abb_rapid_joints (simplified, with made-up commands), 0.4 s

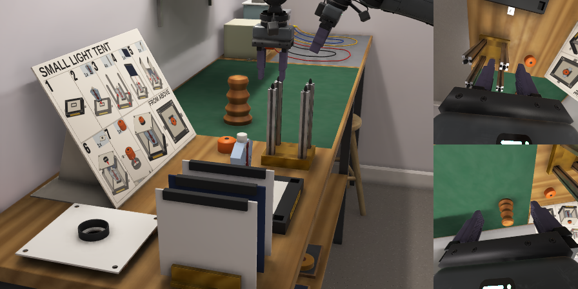R joints -18 14 -14 136 28 -94 -8, 367 -233 268, 37 1 -93, 0 100 1, 94. L joints 85 19 -108 98 -71 -7 78, 438 68 247, 1 0 -100, 100 0 1, 43. Torso joints 726. Base. Camera 151 1441 606, 28 -89 -36, -95 -30 -1
T_ROB_R: MoveAbsJ [-18.1,14.2,-14.3,136.0,27.7,-94.2,-7.5], v10, fine, tool0;
T_ROB_R: g_MoveTo 94.0;
T_ROB_L: MoveAbsJ [85.5,19.1,-107.7,97.6,-71.3,-7.4,78.1], v10, fine, tool0;
T_ROB_L: g_MoveTo 42.5;
Set_torso [725.8];
Set_base [0.0,0.0,0.0];

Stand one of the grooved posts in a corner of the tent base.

T_ROB_R: MoveAbsJ [-17.9,14.3,-14.2,136.3,27.7,-94.6,-7.4], v10, fine, tool0;
T_ROB_L: MoveAbsJ [85.8,16.8,-107.3,96.6,-71.8,-6.7,79.4], v40, fine, tool0;
Set_torso [723.5];
